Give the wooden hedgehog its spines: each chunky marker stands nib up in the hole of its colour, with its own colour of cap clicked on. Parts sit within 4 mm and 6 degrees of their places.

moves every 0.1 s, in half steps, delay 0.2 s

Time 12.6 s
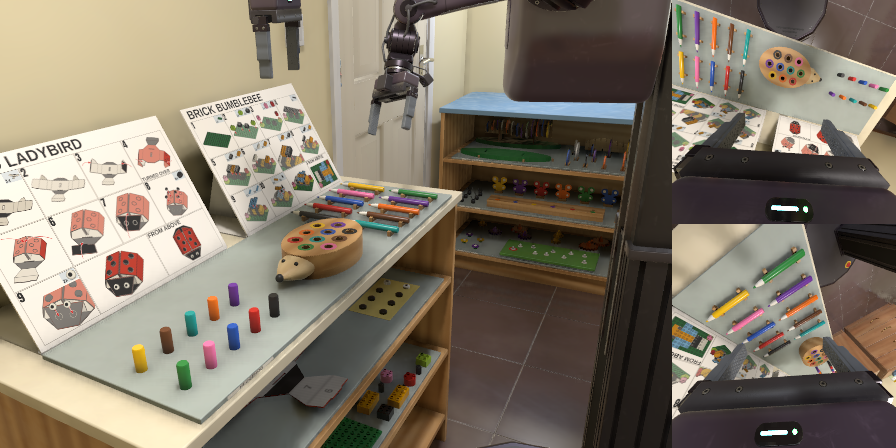C521 R522575574481586453570478432110e606496591 L473528501500600500470500405110e500449431

R447534423507428526500e411530497
R449526431511428526500e408514495
R454520442515428524500e408502491
R458514454516428523500e407494485
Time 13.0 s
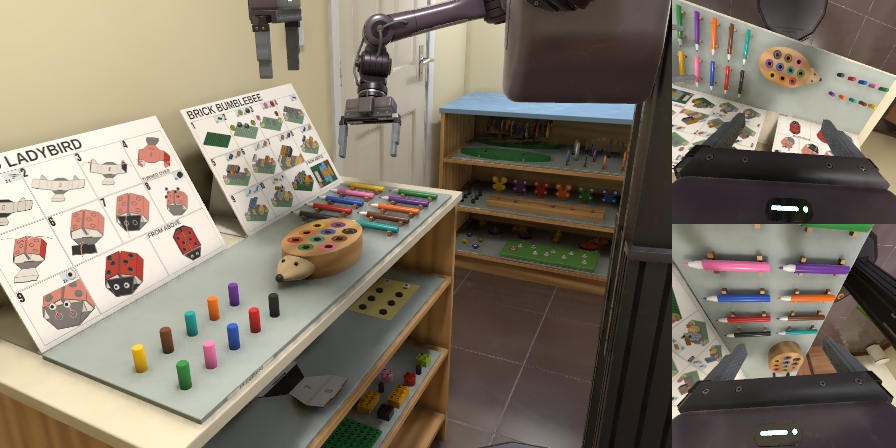C521 R510583558492586450598498480110e587502591 L473528501500600500470500405110e500449431

R462510466520430520500e409482482
R463504481521434519500e416472479
R467498493522438517500e426466478
R469494504525442514500e431460474
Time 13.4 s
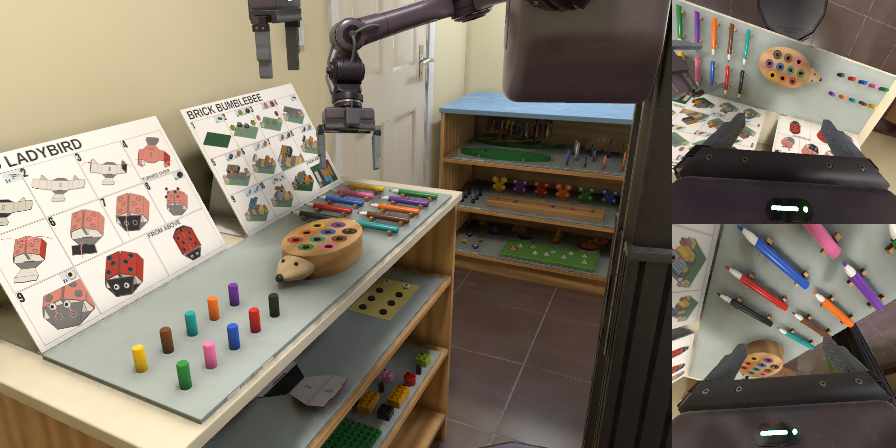C521 R500586550502592461593512534110e569498587 L473528501500600500470500405110e500449431

R471490512524448511500e438464474
R472486518521454509500e448462474
R474484521520458506500e454466475
R479482522520464506500e465472477
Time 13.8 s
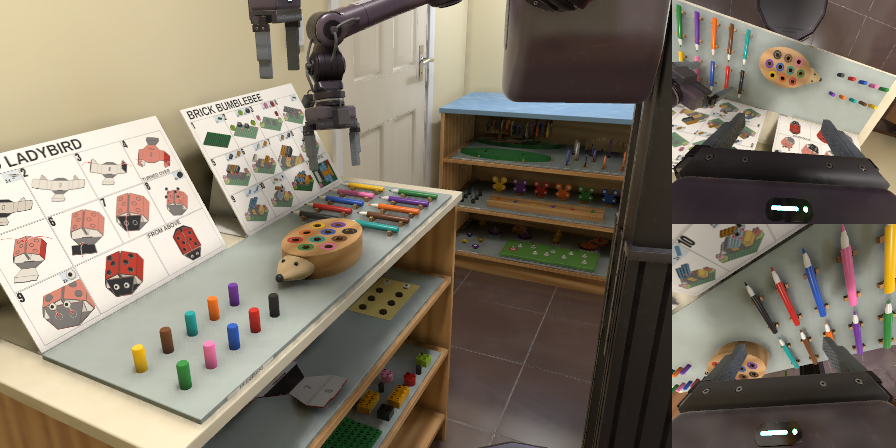C521 R493585553507598480570510571110e557489582 L473528501500600500470500405110e500449431

R483482520517472504500e473474483
R487484516512480503500e478478483
R492488512511486502500e483486486
R497492505506492502500e486492489
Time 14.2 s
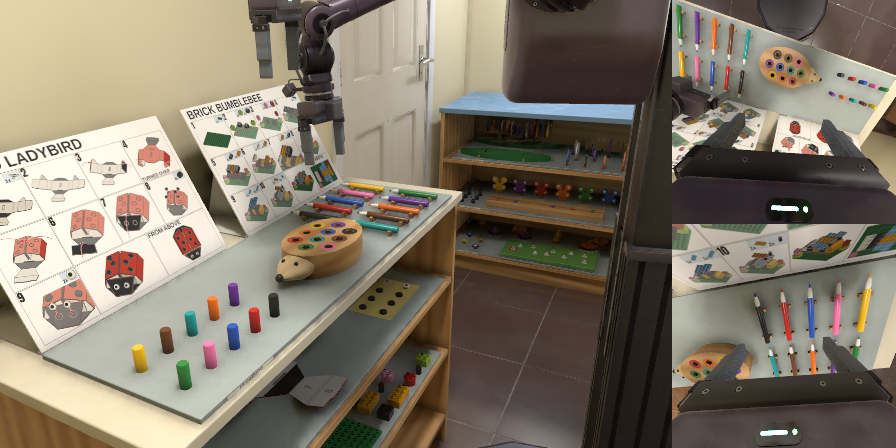C521 R489581558506600494552502585110e551483578 L473528501500600500470500405110e500449431

hold
R501498498
R501498498500500500500
R502498497
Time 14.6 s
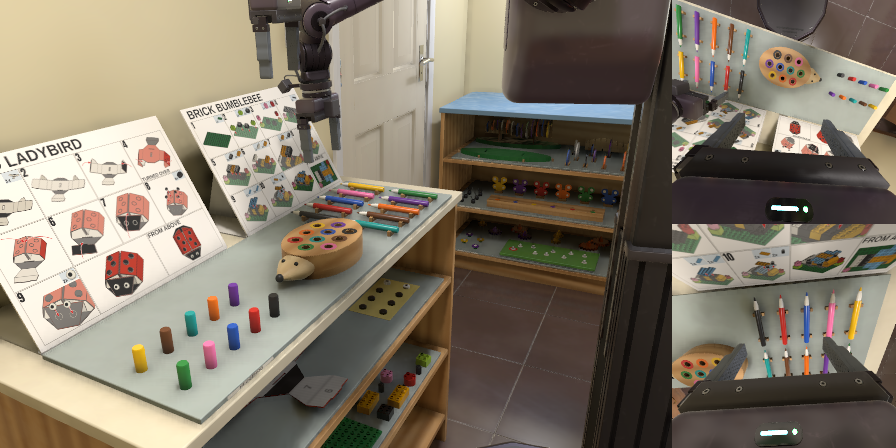C521 R488580559506600496549500587110e550481578 L473528501500600500470500405110e500449431

hold
hold
R502498497
R503498495
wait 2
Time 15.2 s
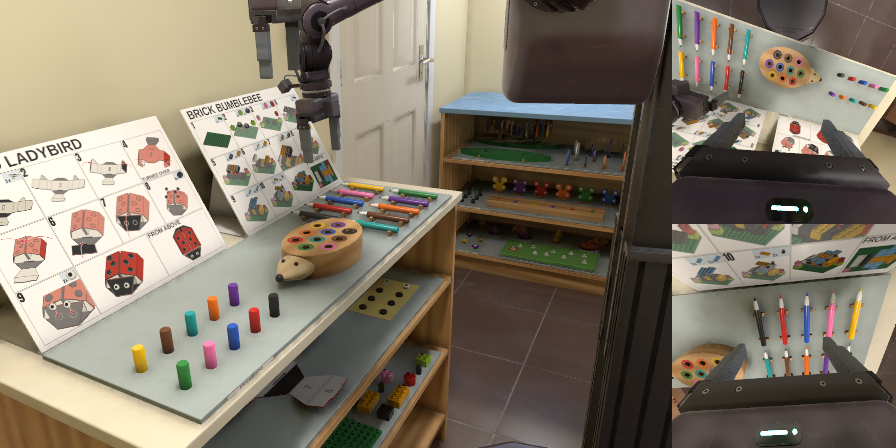C521 R488580559506600496549500587110e550481578 L473528501500600500470500405110e500449431

R499520497500500500460
R496544500500500500460
R494562501500500500460
R492568502
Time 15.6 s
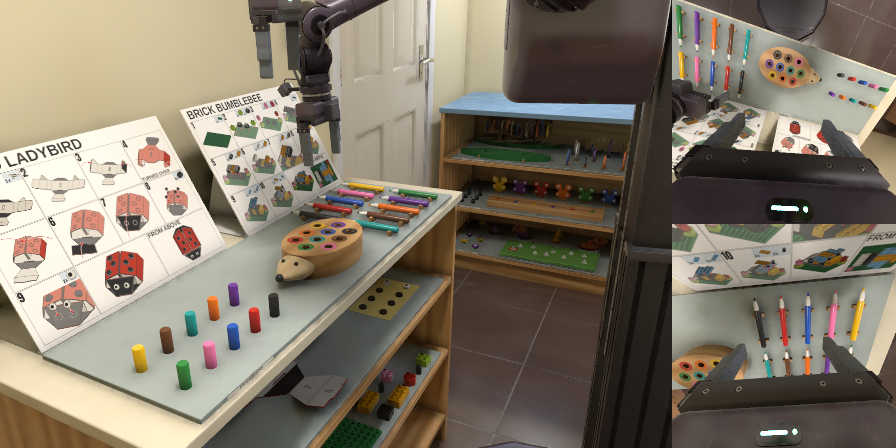C521 R488584559506600496549500587110e550482577 L473528501500600500470500405110e500449431

R493560500502500501460
R496544500502500501460
R499522497500500500462
hold
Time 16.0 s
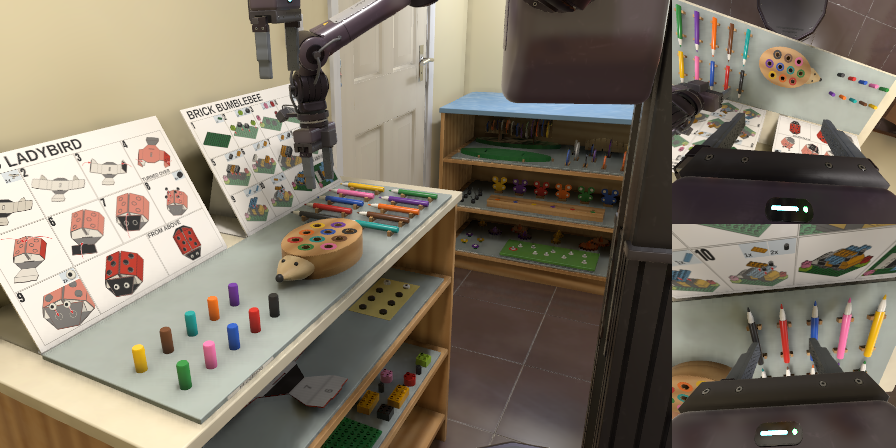C521 R485599560506600497549500587063e545491574 L473528501500600500470500405110e500449431

hold
R501498498
hold
hold
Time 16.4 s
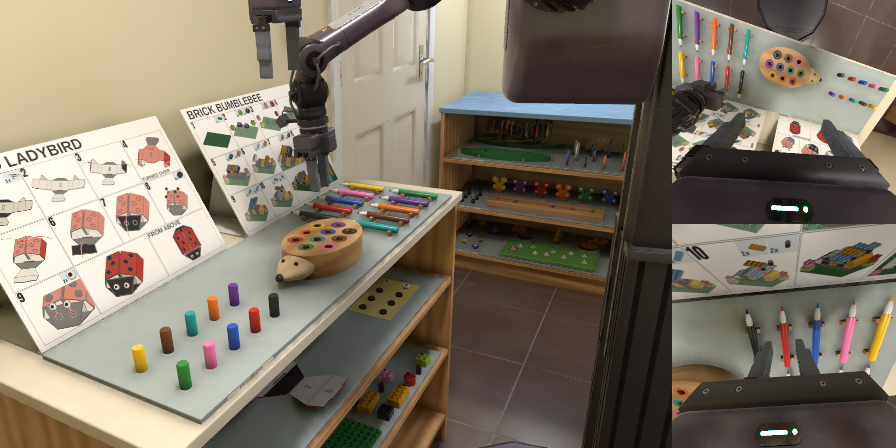C521 R485600560507600496549500587032e544492573 L473528501500600500470500405110e500449431

hold
R508518495497500493500
R512538493493500486500
R512544493490500482500
R510540495491500485500
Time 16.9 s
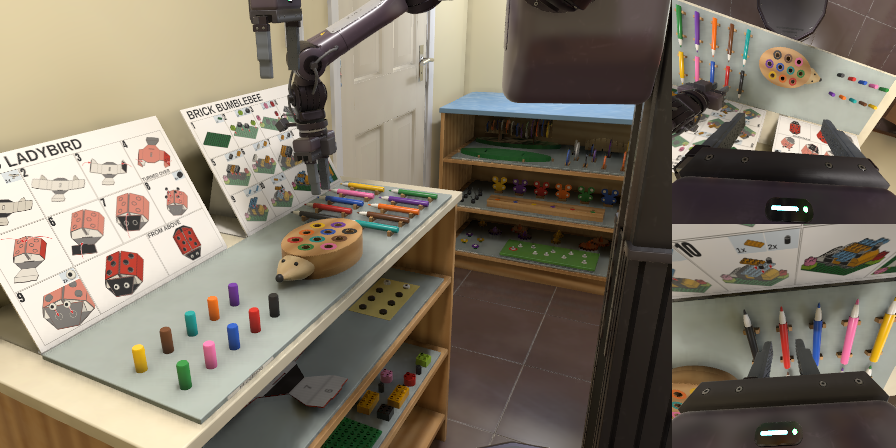C521 R486603559510599494549500587032e543493572 L474528501500600500470500405110e500449431

R509532494495500492500
R509524494
R508512495
R504502498500500500500
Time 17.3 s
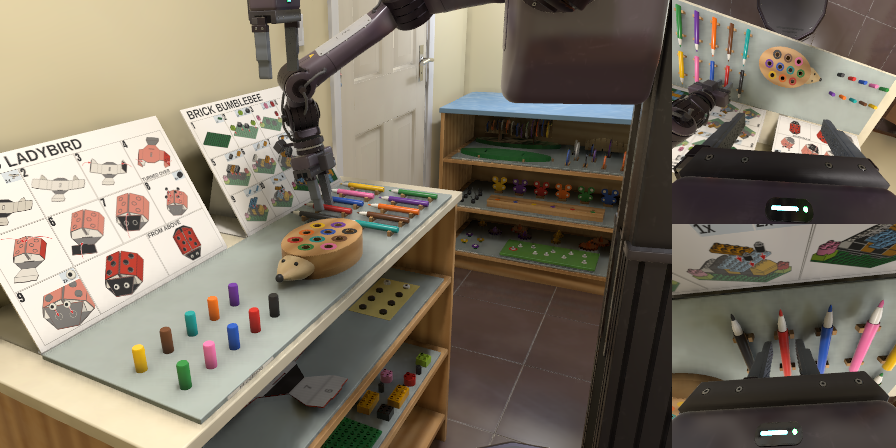C521 R488612558520597489549500587032e537501564 L473528501500600500470500405110e500449431

hold
R504498498500500500468
hold
hold
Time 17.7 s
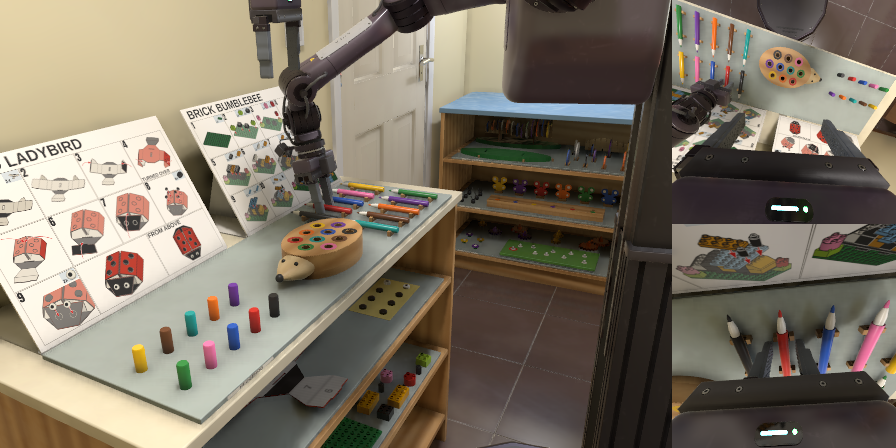C521 R488613558520597489549500587032e537502564 L473528501500600500470500405110e500449431

hold
hold
hold
hold
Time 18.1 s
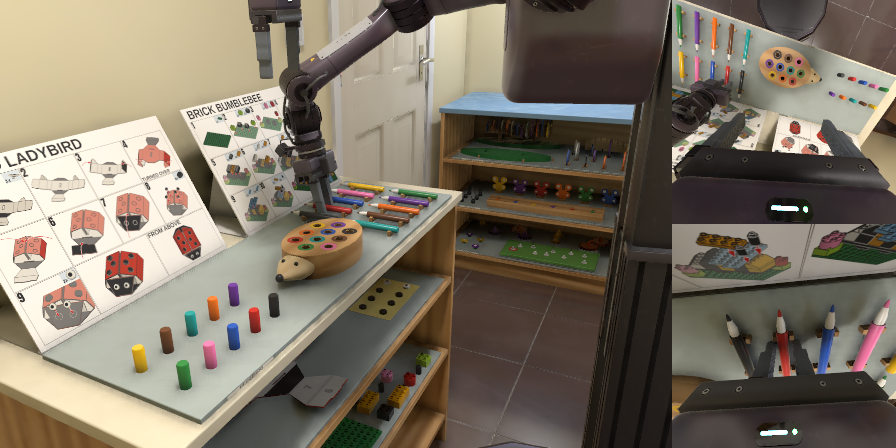C521 R488613558519597489549500587017e537502564 L473528501500600500470500405110e500449431

hold
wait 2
R502476497503496507500 L500512481500512500460e498498492
R502454497503494514500 L498528466500524500460e496494476
R503448492504490524500 L498542456500530500460e490500467
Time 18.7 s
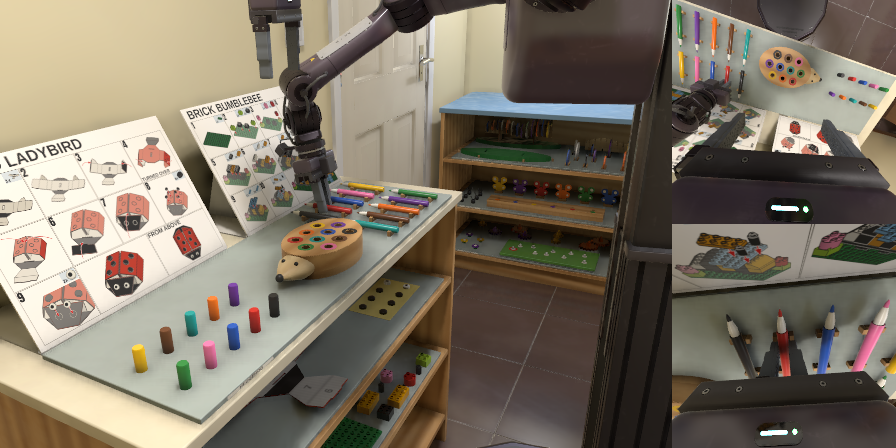C521 R488611558518598490547500588013e539500566 L473530500500600499466500406110e500449430

R504454486505486532500 L498550451500534500500
R506460480504486534500 L498554451500536500460
R506464475504486534500 L495556452502536501460
R508468469507486533500 L493556452500536500460
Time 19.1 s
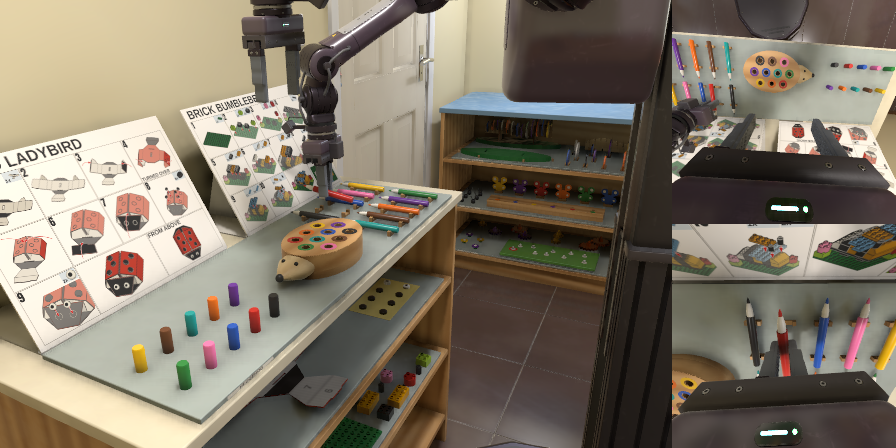C521 R489602557500600494540506592013e548493576 L472539491500600499446500416073e498449424

R508472465507486533500 L495554452500536500500
R509474463504486534500e547490523 L495554452500536500500
R512474463504486534500e549496520 L495554452500538500500
R512474463506486535500e549504520 L495554452500538500500
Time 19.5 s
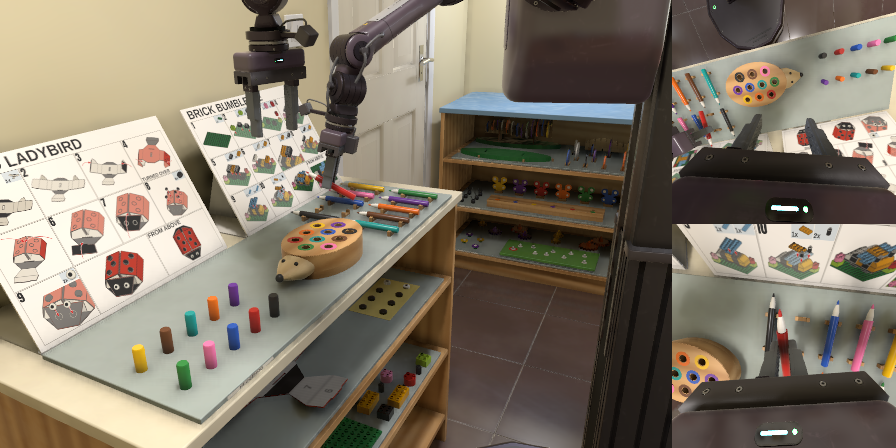C521 R490595549471596497526511596013e565489586 L471553480500600500423500437047e494454414

R512474463506484535500 L495554452502536501500e485530471
R511472462506484535500 L495552452502536501500e480544461
R511474462506486535500e556528512 L495552449500536500500e480552461
R512476463504486534500 L496552447500536500500e486546462
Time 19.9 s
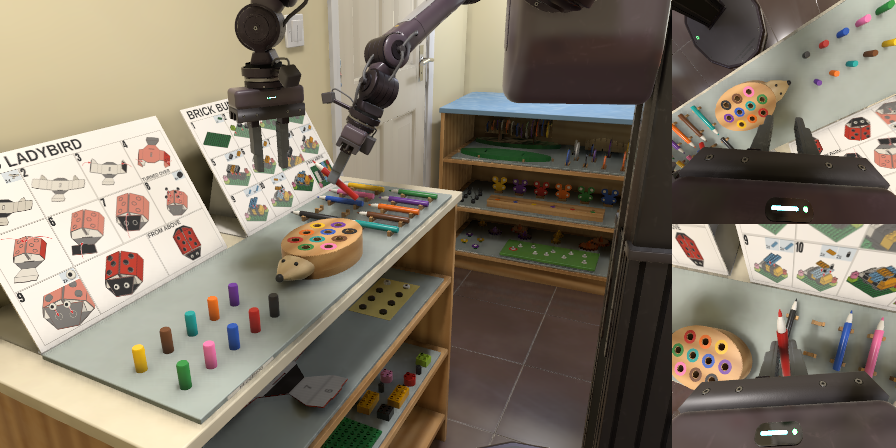C521 R493589541447585496511511599013e576490590 L469565470500600500408500462030e491460407

R511474464504486534500e551528506 L496550447500536500500e491542463
R509472463505484537500e542530501 L494548446500536500500e493542462
R512472463505484537500e532530499 L494548446500536500500e495540463
R512472463506486535500e519532496 L494548446499538502500e498538463
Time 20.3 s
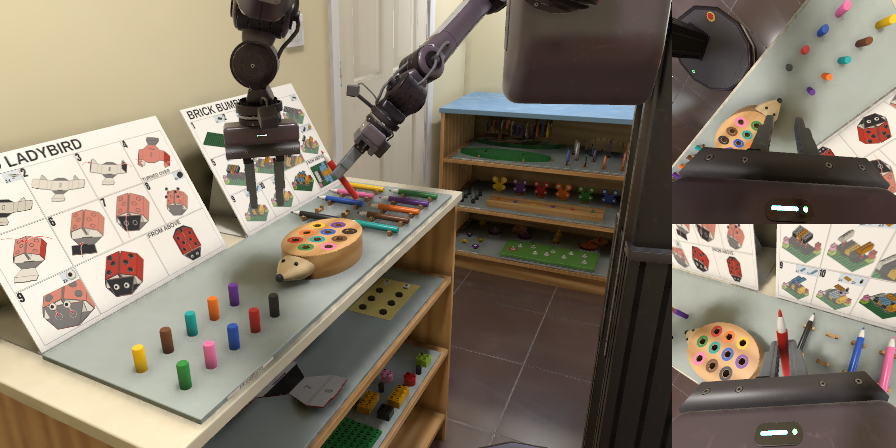C521 R495584534430571493500509600013e586495592 L468576460500600500401500485030e489467399

R511474464506486535500e509536494 L495546445499538502500e501540462
R509476468505488532500e503534495 L494546444500536500500e504542457
R506480475505490525500 L494544444502536501500e507544459
R504488486503494514500 L494544444502536501500e510538459
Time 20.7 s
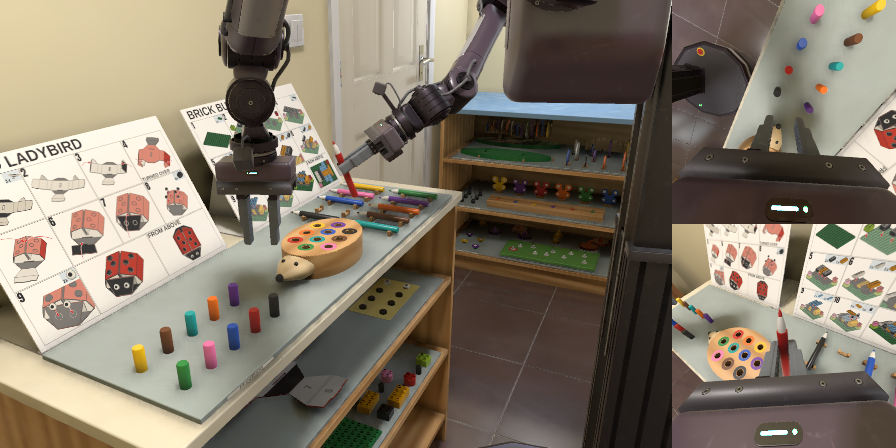C521 R498578526414549487486502599013e592504591 L467588446500600500402500518030e489478388

R502496494501498506500 L495544445500536500500e510538466
L495538452500532500500e511536469
L496528462500524500500e509530475
R503498499 L500514478500514500500
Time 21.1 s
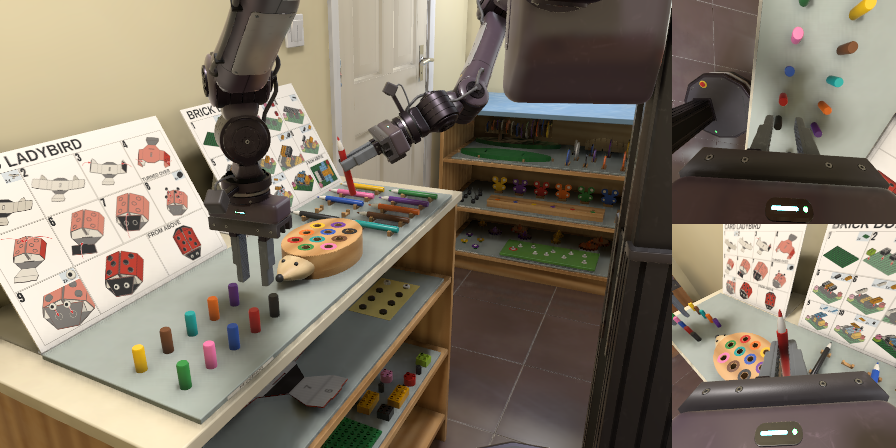C521 R498577524411544486484500599013e592505590 L465598434500600500410500543030e492487379

hold
hold
hold
hold
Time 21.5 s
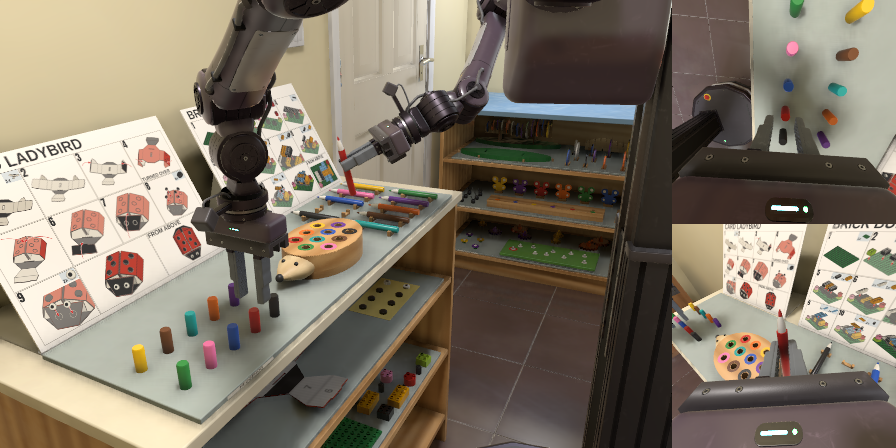C521 R498576524411544486484500599013e592505590 L465600432500600500413500549030e493488377

hold
L503498499
R502500501
L503498499
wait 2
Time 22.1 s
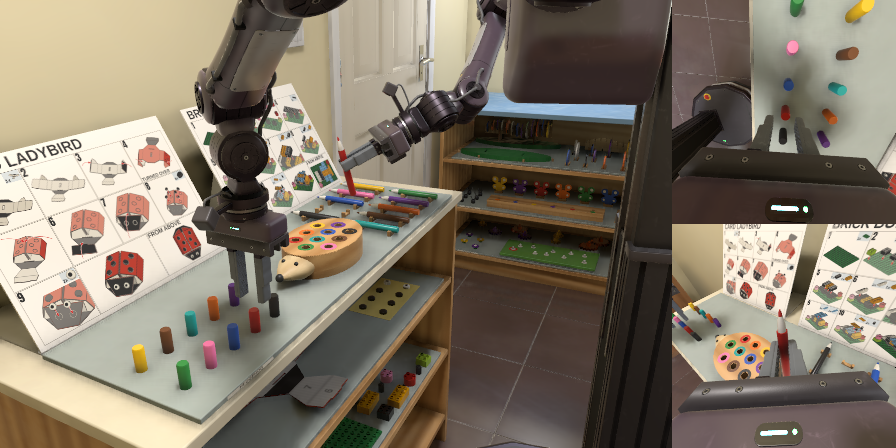C521 R498577525411544486484500599013e592505590 L465600432500600500413500548030e493488377

R486500474498498506500 L502518501
R466504449498494511500 L501536503
R452506434497494512500 L499540502
R446506425497492515500 L497536501
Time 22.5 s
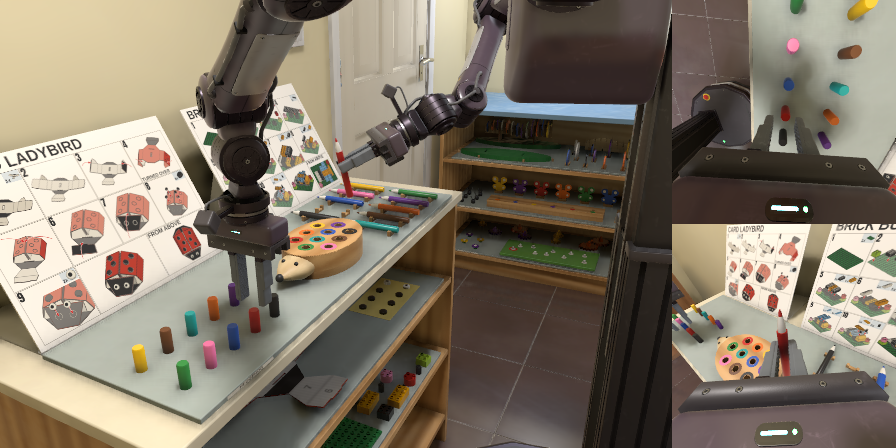C521 R494577519410540483482500598013e586510589 L465604432500600500413500548030e492491378

R446506422496492517500 L503530499
R448506421496492517500e425548454 L504520498501500503470
R451506425497492515500 L504510498
R454508432497492512500 L503502499500500500500
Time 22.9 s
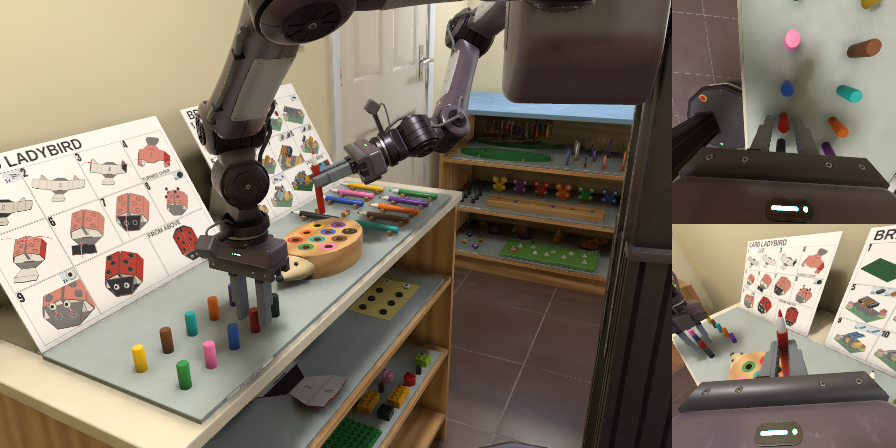C521 R482579502407529477476500597013e569522580 L464611432500600500412500548030e492494380

R470518454497496508500
R487526480
R499524494
R503520499
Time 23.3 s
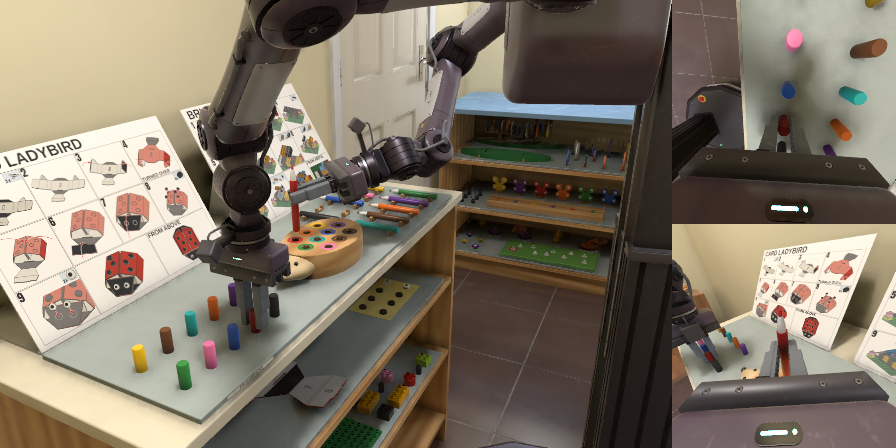C521 R474583492406522473473500596013e561529571 L465611432500600500412500548015e492495380

R503516502
R503516502
hold
R503504499
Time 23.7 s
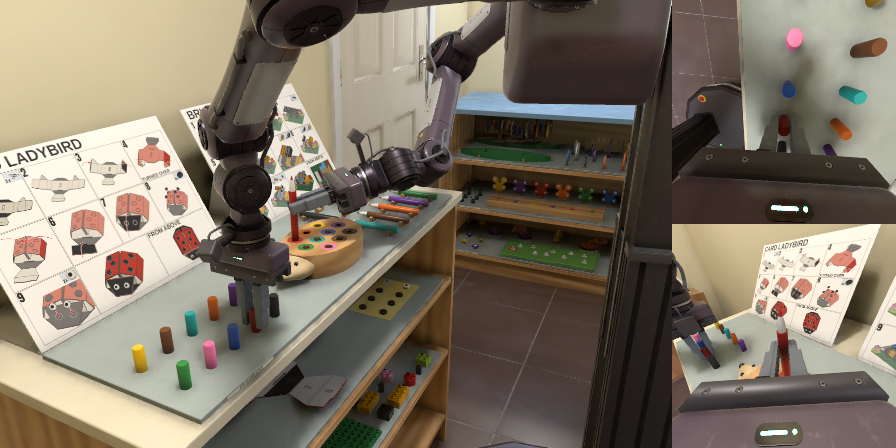C521 R474587492406522473472500596013e561531569 L465611432500600500412500548015e492495380

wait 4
R503498502
hold
R503498502
hold
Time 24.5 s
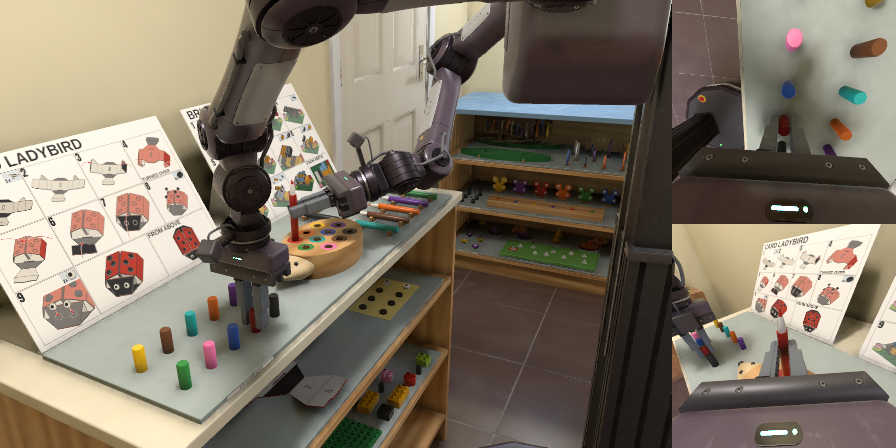C521 R474588492406522473472500596013e561532569 L465611432500600500412500548015e492495380

hold
R503514502 L502488501
R503528502 L502476501
R504528500 L503466499
R504522500500500500513 L503462499
R502512501 L502458504
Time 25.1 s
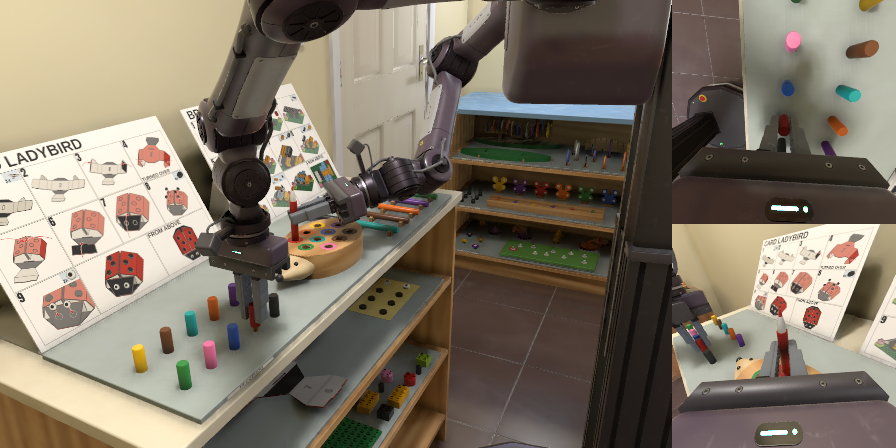C521 R474593492406522473472500596013e561534567 L465607432500600500412500548015e492492379

L503454507
L505454510e501476503
R503500499 L505458518e496478509
R507496500 L507462526e494484513
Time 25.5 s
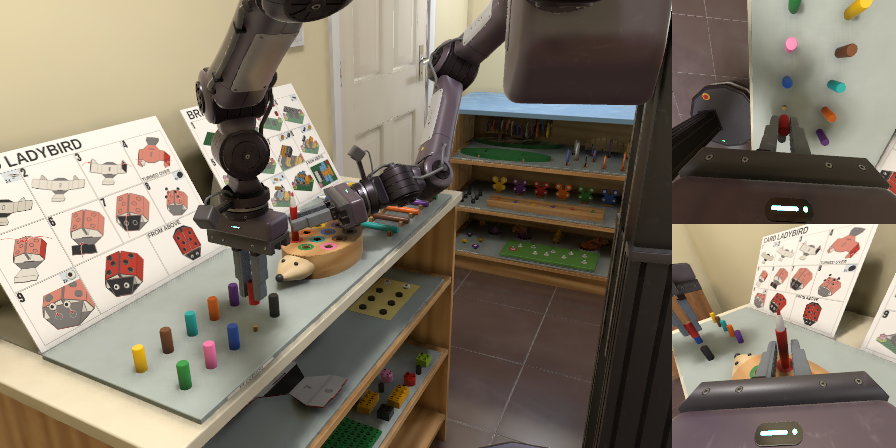C521 R474594492406522473472500596025e561535567 L465598433500600500412499548015e493489377

R514494504501500498500 L508466532e491488521
R533486512502502494500 L510470535
R555482519499506487500e520476532 L510474540
R564484537497510479500 L512476541
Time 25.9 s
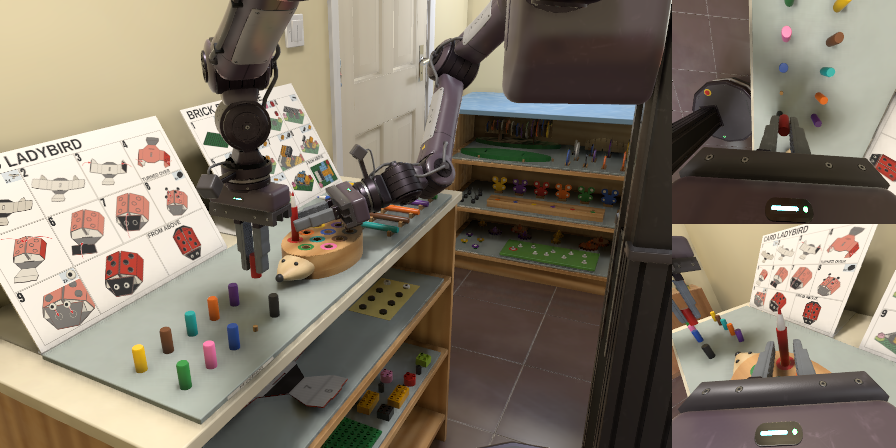C521 R477593493407525474473500596026e563533569 L466590440500600500412500548015e492484380

R563490553497514472506 L511478543
R556498565495516468500 L509480541
R549504572496516466500 L509478541
R545506574497514467500 L510478540
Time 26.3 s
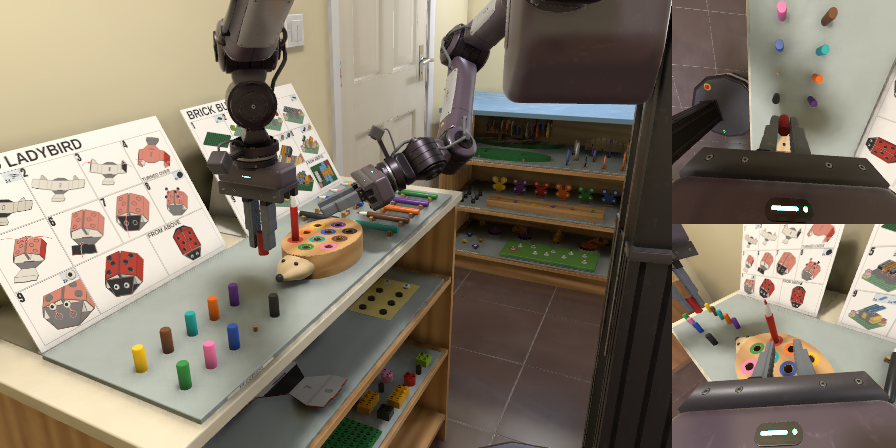C521 R491591504411543482484508598026e572524580 L468585449500600500413500548015e489483386

R545508574497514467500 L510480540
R546508573496514466500e553436532 L510480540
R546508573496514466500e552438526 L510478540e489488538
R546508573496514466500e551446516 L509478537
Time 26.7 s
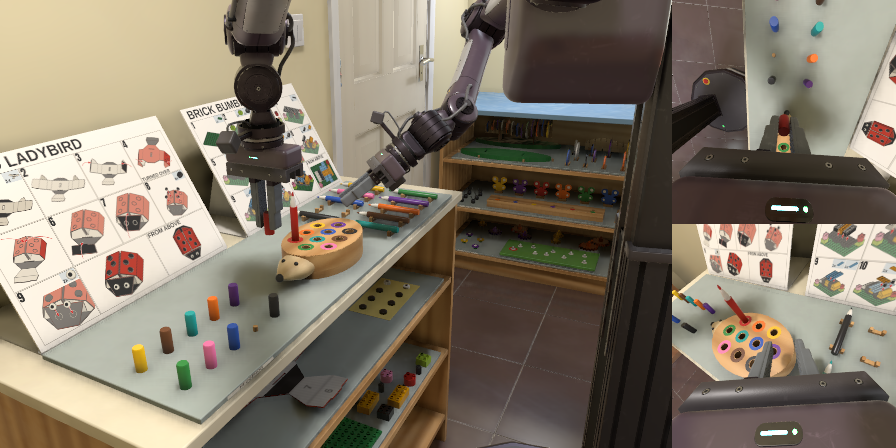C521 R500593521424564490497513599032e585510589 L470580459500600500412500548015e488482393

R548508574496516466500 L508480539
R548508574497516465500 L510480540
R546508573497514465500 L510480540
R546508573497514467500 L510482540e499482542
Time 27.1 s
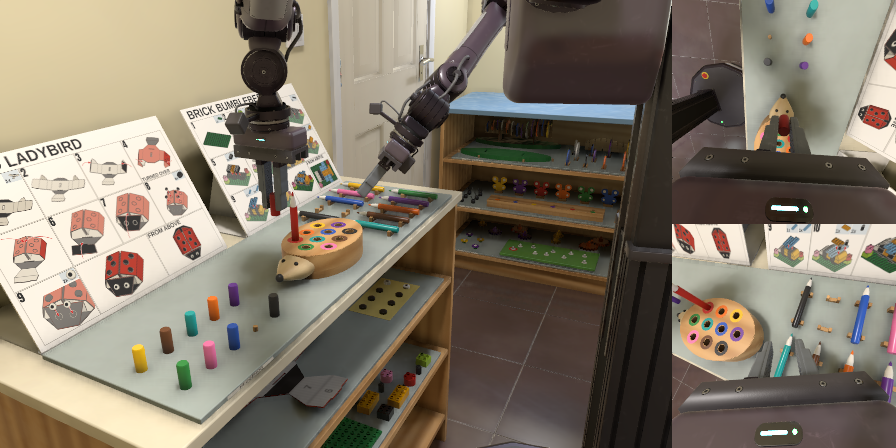C521 R511595538442581495513515598032e597500591 L471576468500600500413500548015e486480401

R546508573497514467500 L510484540e502472549
R546508573497514465500 L510486540
R547508571497514465500 L510488540
R547506571497514465500 L509492541
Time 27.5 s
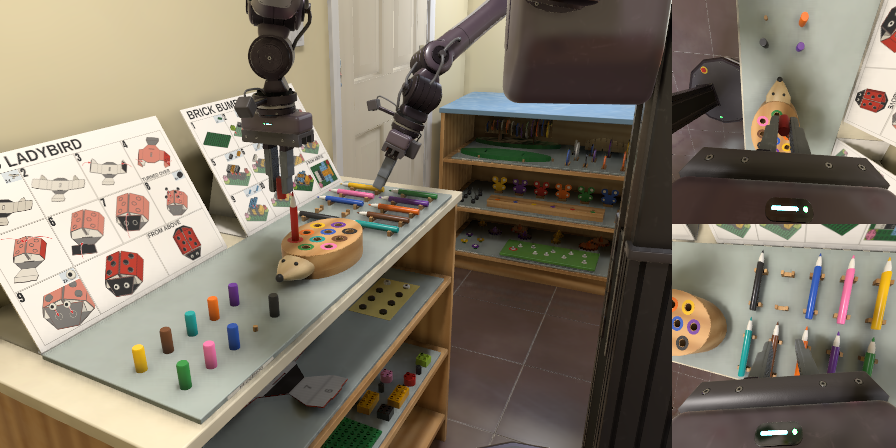C521 R519596552460592498525513596032e602496591 L473573476500600500413500548015e486476408

R547506571497516465500 L509494541
R546506573496516466500 L509496537
R545506570497514467500 L511498531
R539504558498512470500 L508498524
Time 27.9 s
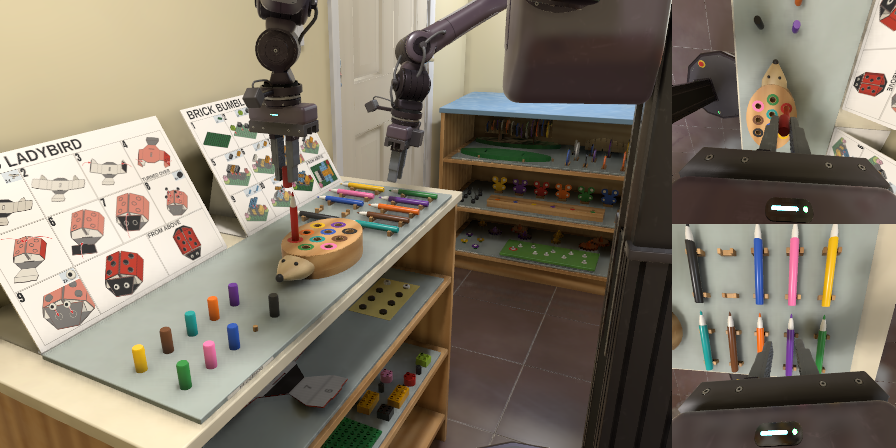C521 R530598569486599499540507592032e602494592 L475571486500600500413500548015e487476417

R528502545498510477500 L505500518
R517500525499504487500 L505500508
hold
hold
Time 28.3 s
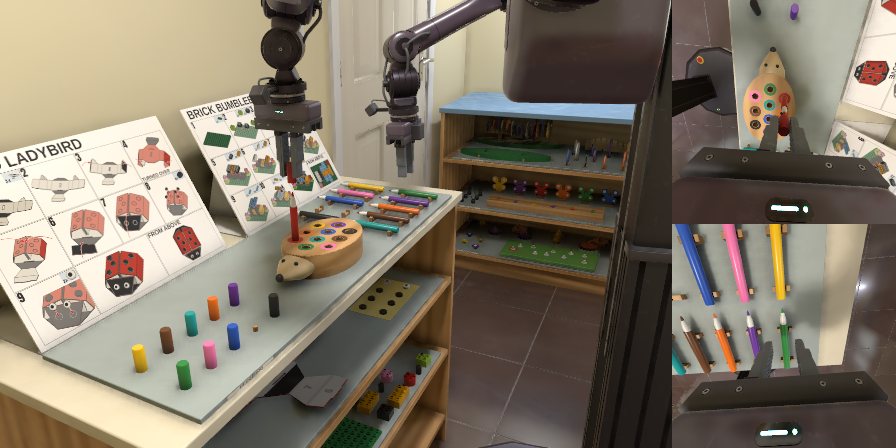C521 R537599582506600496548501588032e598495592 L476572492500600500412500548015e487477423

hold
hold
hold
R500500496 L499500497
hold
